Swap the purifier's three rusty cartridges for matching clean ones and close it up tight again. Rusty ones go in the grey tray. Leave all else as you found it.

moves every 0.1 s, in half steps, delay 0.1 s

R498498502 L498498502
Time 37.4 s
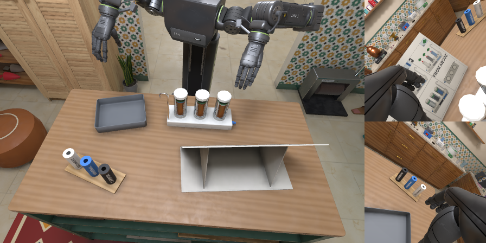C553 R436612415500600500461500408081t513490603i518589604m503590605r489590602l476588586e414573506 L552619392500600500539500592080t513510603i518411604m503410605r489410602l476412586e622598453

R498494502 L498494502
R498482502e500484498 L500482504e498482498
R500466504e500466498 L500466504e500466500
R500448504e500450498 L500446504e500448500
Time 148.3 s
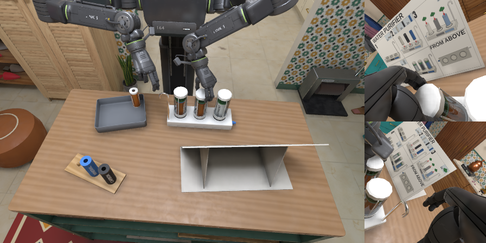C553 R472629395500600500552501415074t513496605i520582606m505583605r492533556l482532550e387582438 L522649398500600500445500583050t514492605i520430605m505430605r492464547l482465543e571563421

L498498504500520500500t500501500i500499500r500501500e495476512
L498498504500536498500t500502500i500499500m501499500
L498498502500560498500t500502500i500499500m501499500
L500498502500584500500t500506500i500496500m500495500r500500501l500501501e578514531
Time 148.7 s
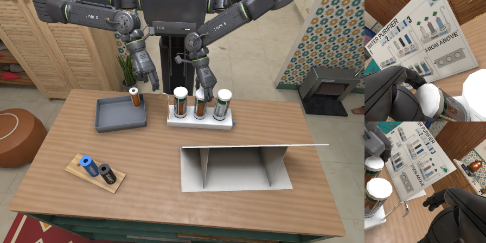C553 R471629396500600500552500415074t513496605i520582606m505583605r492533556l482532550e387583438 L521649398500600500460500592055t514494605i520427605m506427606r492465547l482465543e572560423

L500498504502606500500t499505500i500494500m500494500r500502502e621550542
L500498504500620502500t499503500i500496500r500501505l500502504e650588557
L502500504500626502500i501500500m500500499l500501503e653612568
L504500502498630502500t499499500i500502500r500500503l501502503e629614572
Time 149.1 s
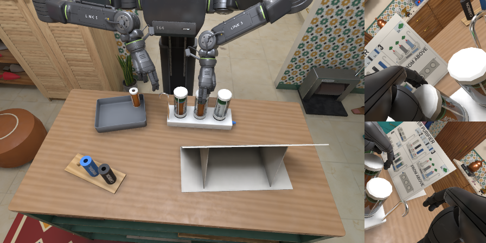C553 R471629396500600500552500415074t513496605i520582606m505583605r492533556l482532550e387583438 L521649399500600502514498599065t513499605i520422605m506421606r492466550l482467545e587565428

L506500500498628502500m500502500r500500502l501500504e594596564
L504498500498628502500r500500502
L502498498498622504500e527536522
L498496496498618504500r500500502l500500501
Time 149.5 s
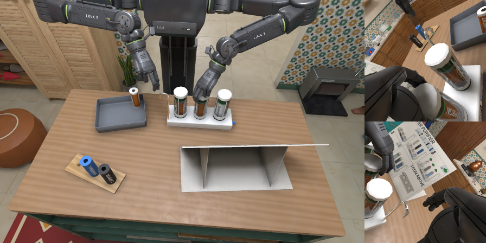C553 R472629396500600500552500415074t513496605i520582606m505583605r492533556l482532550e387583438 L522650399502600502582497558062t513498605i520424605m505423605r492466554l482467550e605581439

L498496496498618506500m500501500
L498496498500624504500
L496496502502628504500
L496496504502632504500
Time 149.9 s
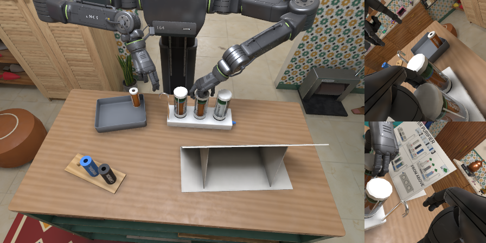C553 R472629395500600500552501415074t513496605i520582606m505583605r492533556l482532550e387583438 L522650398502600500600498493062t513498605i520424605m505424605r492466555l482467550e603587435

L494496504502632504500e429514430
L496496504502632504500
L496496502502626502500e409480432
L496496504502614500500e402454438
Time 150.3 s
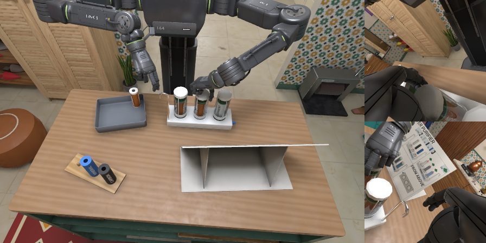C553 R471629395500600500552500415074t513496605i520582606m505583605r492533556l482532550e387583438 L522649398500600499569500428062t513498605i520424605m505424605r492466555l482467550e592589424

L498498502502586498500e415440455
hold
L502498502500522498500
hold
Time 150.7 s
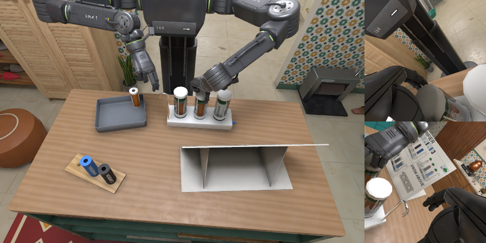C553 R471629395500600500552500415074t513496605i520582606m505583605r492533556l482532550e387582438 L521649398500600500538500407062t513498605i520424605m505424605r492466555l482467550e581582419

hold
hold
Lt500498500i500503500m500503500
L498498502500498500500t500496500i500505500m500505500
Li500505500
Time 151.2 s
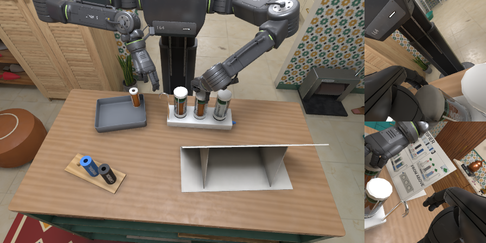C553 R471629395500600500552501415074t513496605i520582606m505583605r492533556l482532550e387582438 L521649398500600500537500407059t513497605i520425605m505425605r492466555l482467550e581581419

L500498504500498500500t500496500i500505500m500505500
Lt500501500i500505500m500505500
L500498504500494500500i500505500m500505500
L500498502500472500500t500494500i500502500m500502499e515498509
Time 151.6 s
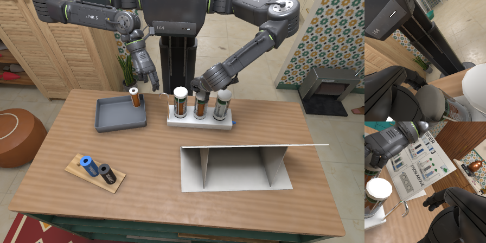C553 R471629395500600500552501415074t513496605i520582606m505583605r492533556l482532550e387582438 L521649398500600500537500407054t512497605i520430605m505430606r492466555l482467550e581581419

L500498502500444500500t501480499i500507500m500507499r500500498l500500498
L502500502500408500500t502468496i499512499m499512497
L500500502500384500500t503466494i499515498m499515496r500500497l501500498e584518555
L500498502500368500500t504466493i498516497m499516496l501500498
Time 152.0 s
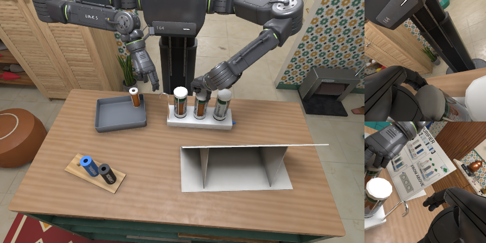C553 R471629395500600500552501415074t513496605i520582606m505583605r492533556l482532550e387583438 L521649398501600500566500425050t512494605i520431606m505431605r492466553l482467548e590581424

L500498504500360500500r500500498
L502498502500358502500i498516497r500500498l500500498e571494572
L502500502498360502500m500517496r500500498l500500498e554486563
L500498504498368502500e541492549
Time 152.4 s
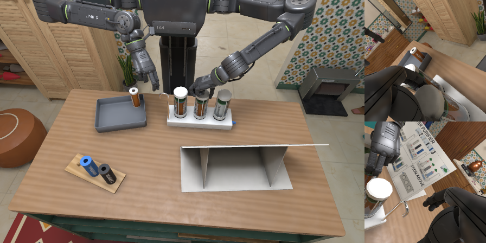C553 R471629396500600500552500415074t513496605i520582606m505583605r492533556l482532550e387583438 L521649398502600501600498494049t512492605i520431605m505430605r492467551l482467546e602581436

L500498506498378502500t504469493i498518497r500500498l500500498e528510532
L498500506498380502500e521536515
L500500504498374502500
L500498504496364502500
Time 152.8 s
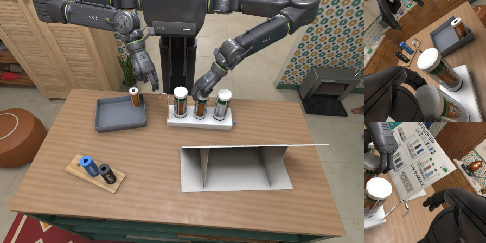C553 R471629395500600501552501415074t513496605i520582606m505583605r492533556l482532550e387583438 L521649398502600502580498560049t511492605i519430605m504430605r492467549l482467544e606584439

L500498504496358502500r500499499l500499499e448506439
L498498504496356500500e414474415
L496498504498358500500e372420406
L498498504498366498500e338376418
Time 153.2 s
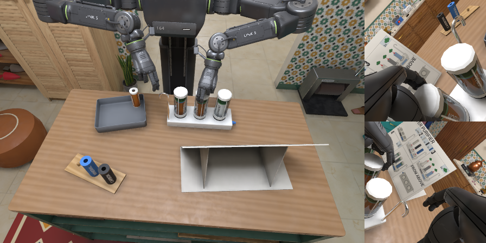C553 R472629395500600500552501415074t513496605i520582606m505583605r492533556l482532550e387583438 L521649398499600502513498599049t512491605i520429605m505429605r492466548l482466543e595582429

L500498504498376496500i499520497m500519495r499499499l500499499e328360443
L500496504498404494500e356392467
L500496504498440494500
hold
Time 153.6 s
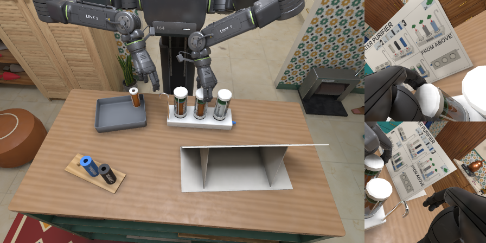C553 R471629395500600501552501415074t513496605i520582606m505583605r492533556l482532550e387583438 L521649398499600500450499587049t512491605i520430605m505429605r491465547l482465543e572563421

hold
hold
hold
L498498504500502500500t502477496i498515498m500514497r500499500e492490503
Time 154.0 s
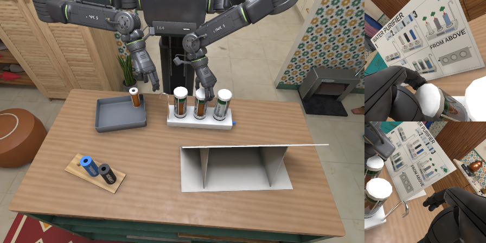C553 R472629395500600500552501415074t513496605i520582606m505583605r492533556l482532550e387582438 L522649398499600500444499583049t513492605i521430605m505430605r491465547l482465543e571562421

L498498504498508500500t500492500i499505500m500505500e490484507
L498498504498520500500t500501500i500499500m500499500r500501500e493474512
L498498504500536498500t500501500m500499500r500501500
L498498504500562498500t500502500i501499500m500499500
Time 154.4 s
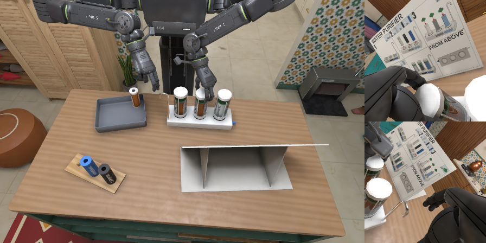C553 R471629395500600500552501415074t513496605i520582606m505583605r492533556l482532550e387583438 L521649398499600500449500586053t513493605i520428605m505428606r491465547l482465542e570559423

L500498502500584498500t500502500i500499500m500499500e578514529
L500498502500606500500t500506500i500496500m500495500r500500501l500500501e623552540
L500498502500620500500i500494500m501494500r500500503l500501503e654588554
L502500502500630502500t500503499i500496500m501494499r500499504l500502505e655612568
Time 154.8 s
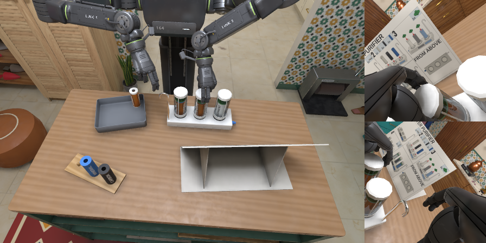C553 R471629396500600500552500415074t513496605i520582606m505583605r492533556l482532550e387583438 L521649398500600501495499600060t513497605i520424605m504424606r492465547l482465543e586565428

L504500502498632502500t499500500i499500500m501500500r500501505l500501503e633612574
L506500502498632502500i499502500m500503500r500500503e598594566
L504498500498628502500l501500501
L502496498498624504500i500501500r500500502e529538522
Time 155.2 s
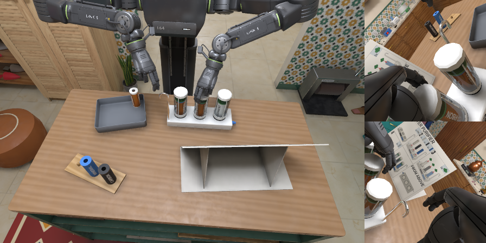C553 R472629396500600500552500415074t513496605i520582606m505583605r492533556l482532550e387583438 L522649399502600502564497577062t513498605i520423605m505423605r492466552l481467547e604580439

L498494496498618506500e514546503
L496496496498620506500l500500501
L498496500500626504500r500500502l500500501
L498496502502630504500l500500501
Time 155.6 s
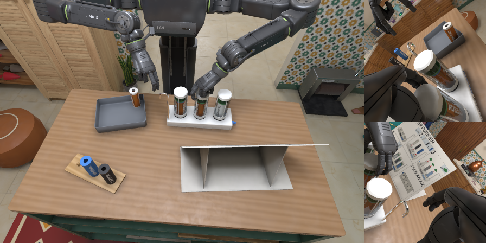C553 R471629396500600500552500415074t513496605i520582606m505583605r492533556l482532550e387583438 L522649398502600500598498519061t512498605i520423605m505424605r492466554l482467548e605587437

L496496504502634504500l500500501e442530434
L494496504502634504500l500500501e425512427
L494498504502634502500l500500501e413494425
L496498502502626502500e405474430
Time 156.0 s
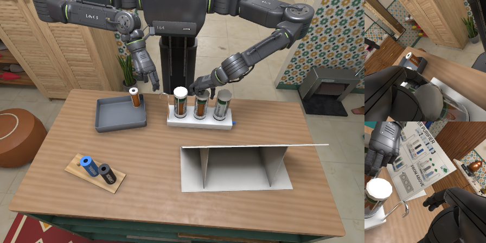C553 R472629395500600500552501415074t513496605i520582606m505583605r492533556l482532550e387583438 L522649398501600500585499447061t512498605i520423605m505424605r492466556l482467549e595590427

L496496502502616500500e396438438
L498496502502586500500e409430456
L500496502500550498500
hold
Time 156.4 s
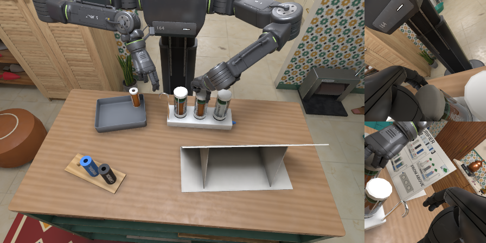C553 R471629395500600500552501415074t513496605i520582606m505583605r492533556l482532550e387583438 L521649398499600500539501408061t512498605i520423605m505424605r492466556l482467550e581581419

hold
hold
hold
hold
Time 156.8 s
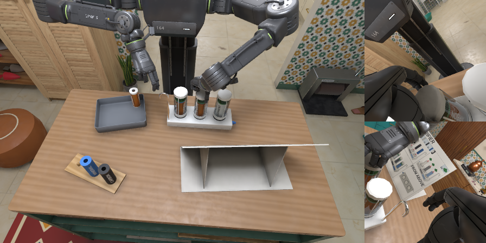C553 R472629396500600500552501415074t513496605i520582606m505583605r492533556l482532550e387583438 L521649398500600500534500406061t512498605i520423605m505424605r492466556l482467550e580580419

Lt500501500i500501500
Lt500496500i500506500m500505500
hold
Li500506500m500505500
Lt500502500i500505500m500505500
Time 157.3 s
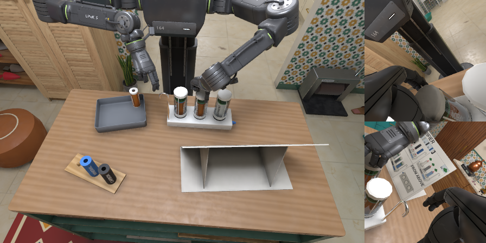C553 R471629395500600500552501415074t513496605i520582606m505583605r492533556l482532550e387583438 L521649398500600500535500406055t512496605i520429605m505428605r492466556l482467550e580580419

L500498504500498500500t500502500i500505500m500505500
L500498504500494500500i500500501m500505500
L500498502500470500500t501488500i500505500m500505499r500500499e515496509
L500500500500442500500t502475498i499511499m500510497r500500497l501500498
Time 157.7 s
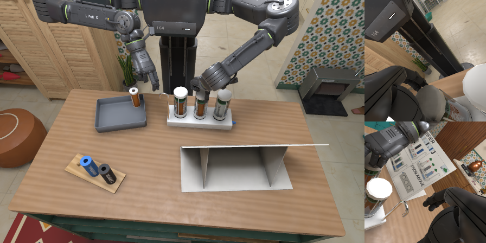C553 R471629396500600500552500415074t513496605i520582606m505583605r492533556l482532550e387583438 L521649398500600500536500407054t512498605i520430606m505431606r492466556l482467550e581580419

L500500500500408500500t502466494i499516497m500515495e565508538
L502498502500382500500e590522556
L502498502500366500500t502467494i498517497m499517496r500500498l500500498
L502498502500358502500t503468494r500500498e591516574
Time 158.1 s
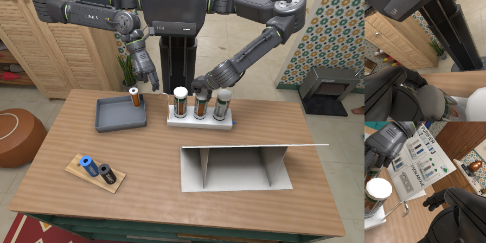C553 R471629395500600500552500415074t513496605i520582606m505583605r492533556l482532550e387583438 L521649398501600500578499437049t511494605i521432605m506431605r492466553l482467548e593581427

L502498502498358502500r500500498l500500498
L502498502498362502500e554482563
L502498504498370502500t505469494m500518495r500500498l501499498e533472548
L500498506500380504500e524492533
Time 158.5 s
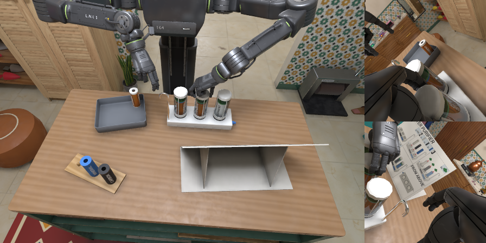C553 R471629396500600500552500415074t513496605i520582606m505583605r492533556l482532550e387583438 L521649398502600500599498512049t511493605i520431605m505431605r492466551l482467546e603579437

L500500506500384502500e521522517
L500500506498376502500i498518497r500499498l500500498
L502498504496366500500
L500498504496356500500e452510441
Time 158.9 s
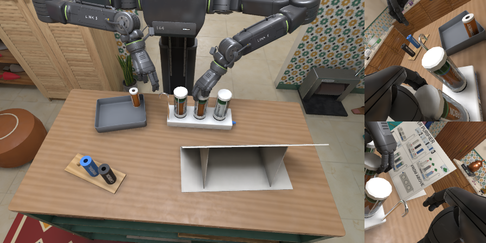C553 R471629395500600501552501415074t513496605i520582606m505583605r492533556l482532550e387583438 L521649398501600502570498572049t511492605i520431605m505430605r492466549l482466544e604582438

L500498504496354502500e419480421
L498498506496354500500i498520497r500499499l500499500e376438408
L498498506496360498500e344398416
L498498506498372496500e330378439
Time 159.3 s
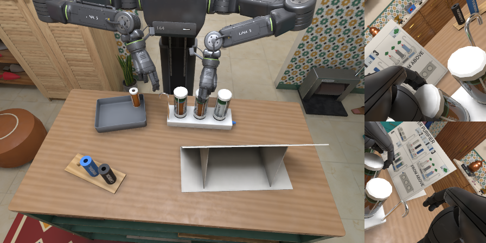C553 R472629395500600500552501415074t513496605i520582606m505583605r492533556l482532550e387583438 L521649398498600502505498600049t512492605i520430605m505430605r492465548l482466543e595579429

L500496506498396496500e350394465
L500496506498434496500
hold
hold
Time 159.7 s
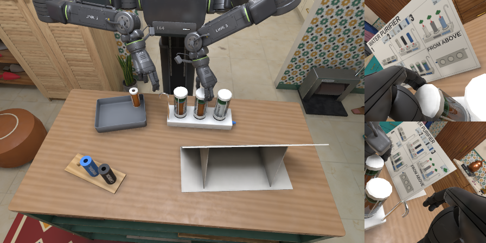C553 R471629395500600500552501415074t513496605i520582606m505583605r492533556l482532550e387582438 L521649398499600500444499583049t512492605i520430605m505430605r492464547l482465543e571562421

L498498506500496498500
hold
L498498504
Lt501475496i499517498m500516497
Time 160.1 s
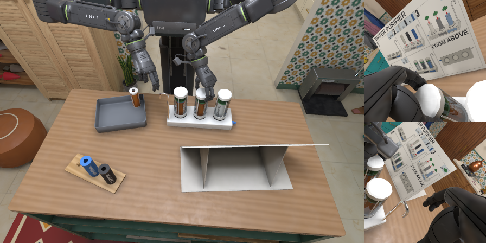C553 R472629395500600500552501415074t513496605i520582606m505583605r492533556l482532550e387582438 L522649398499600500441500581049t513492605i520430605m505430605r492464547l482465543e570562421

L498498504500502498500t500489499i500507499m500507499e492496501
L498498506500506498500t500501500i500499500m500499500e490486505
L498498504500518498500t500501500m500499500e491476511
L498498504500532500500t500502500i499499500m500499500
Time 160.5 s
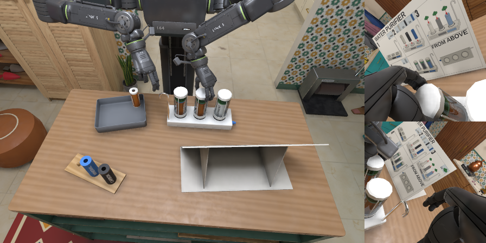C553 R471629395500600500552501415074t513496605i520582606m505583605r492533556l482532550e387583438 L522648398500600500444500583053t514494605i520428605m505428605r492464547l482465543e569560422

L498498502500556500500t500502500i500499500m500499500
L500498502500580500500t500505500i500497500m500497500
L500498504500602500500i500495500m501495500r500501504l500502502e613542537
L500500504500618500500t499503500i500496500r500501503l500502505e647582549
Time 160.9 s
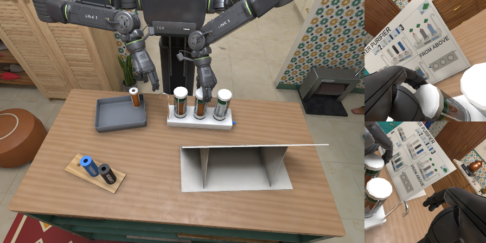C553 R471629396500600500552500415074t513496605i520582606m505583605r492533556l482532550e387583438 L521648398500600501480499598060t514498605i520425605m505425606r492465548l482465543e578560426

L500500504500626500500t499500500i500499500m501499500r500502504l500501503e658614560
L504500502498630502500r500501504l500500502e645618573
L506498500498632502500l500500501e609604569
L506498500498632502500r500500503e572566556
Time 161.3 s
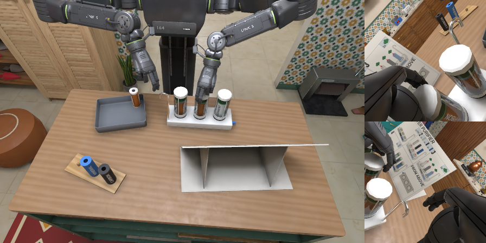C553 R472629395500600500552500415074t513496605i520582606m505583605r492533556l482532550e387583438 L521649399501600502550497586062t513498605i520423605m506423606r492466553l482467547e601577436

L502496498498628504500l500500501
L498496496498624506500r500500502l500500501e519540509
L498496496498622506500l500500501
L498496498500626504500l501500502
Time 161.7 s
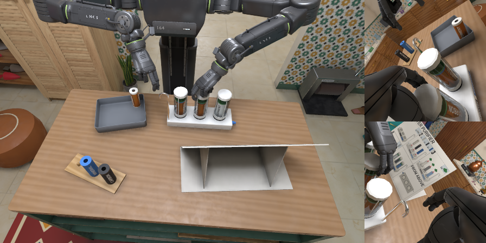C553 R471629396500600500552500415074t513496605i520582606m505583605r492533556l482532550e387583438 L522649398502600501592498540062t513498605i520423605m506423606r492466555l482467548e605582440

L498496502500630504500
L496496504502632504500
L494496504502634504500l500500501e431520430
L496498504504634504500e417502425
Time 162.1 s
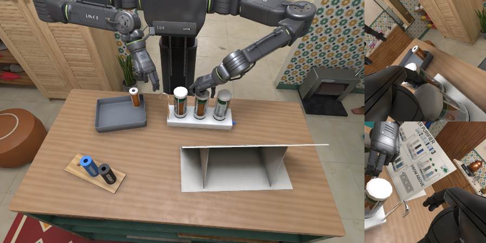C553 R472629395500600500552501415074t513496605i520582606m505583605r492533556l482532550e387583438 L522649398501600499592499460062t513498605i520423605m506424606r492466556l482467550e599590431

L496498504502632502500e401466426
L496498504502632500500e381424431
L496498504502626500500e356382443
L498496502502614498500e339364462
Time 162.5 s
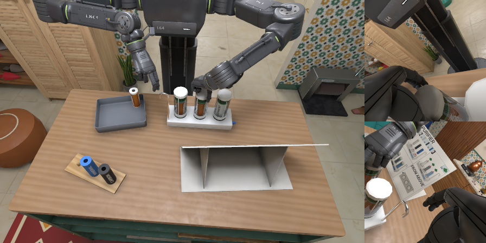C553 R472629395500600500552501415074t513496605i520582606m505583605r492533556l482532550e387582438 L521649398499600500540500408062t513498605i520423605m506424606r492466556l482467550e582581419

L502494500500584498500e362386481
L504494500500548496500
hold
hold
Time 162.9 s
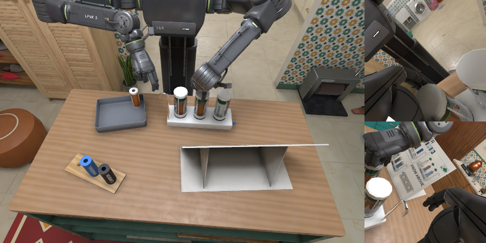C553 R471629396500600500552500415074t513496605i520582606m505583605r492533556l482532550e387582438 L521648398500600501504501400062t513498605i520423605m506424606r492466556l482467550e565566417

hold
hold
L500498502
Lt500501500
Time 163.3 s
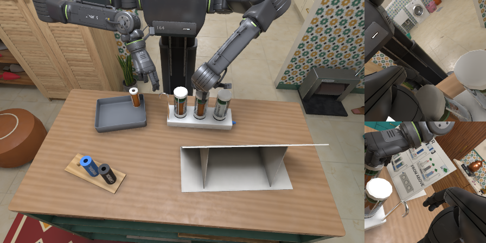C553 R471629395500600500552501415074t513496605i520582606m505583605r492533556l482532550e387582438 L521648398500600501503501400062t513498605i520423605m506424606r492466556l482467550e564566417

Lt500496500i500505500m500505500
hold
Li500505500m500505500
L500500502498498500500t500501500i500505500m500505500
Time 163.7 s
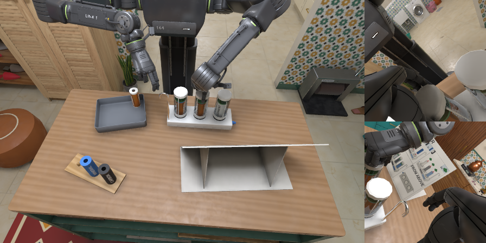C553 R471629395500600500552500415074t513496605i520582606m505583605r492533556l482532550e387582438 L521648398501600501503501400055t513496605i520428605m506428606r492466556l482467550e564566417

Li500505500m500505500
Li500501500m500505500
L502498502500484500500t500492500i500503500m500503499r500500499e516510501
L500498500500458500500t501479498i499509499m499508497r500500498l500500498e546528505
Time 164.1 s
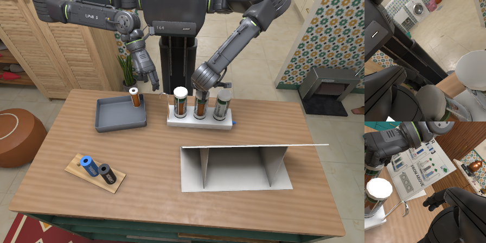C553 R471629396500600500552500415074t513496605i520582606m505583605r492533556l482532550e387582438 L521648398501600500506500400053t513497605i520430605m506431606r492466556l482467550e565566417

L500498502500426500500t502467495i499515498m499514496r500500497e585548513
L502498502500398502500t502468495i499515498m499515496l501500498e616564527
L502496504500380502500t502467493i498518497m500518495r500500498l501500498e629570542
L502496504500372502500m500517496r500500498e630576556
